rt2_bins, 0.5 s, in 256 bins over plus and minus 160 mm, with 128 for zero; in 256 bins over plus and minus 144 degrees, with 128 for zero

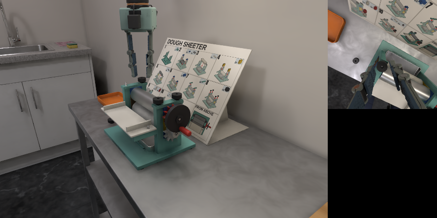R 506 252 998, 0 0 -100, 71 -70 0, 36. Base. Camera 186 -389 1171, 49 78 -40, 84 -54 -2

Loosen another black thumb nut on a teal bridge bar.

0 128 129 117 128 128 127 188 128 128 128
